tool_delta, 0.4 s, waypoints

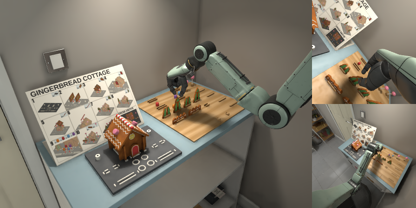R 85 501 970, 6 99 15, -81 -4 58, 6, tips 20 38 148, 21 73 150, 8 52 89, -13 48 80. Camera 631, -2 50 87, 100 4 0

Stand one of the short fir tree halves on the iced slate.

R401487546502493542499t500500500i500502500m499500500r500500500
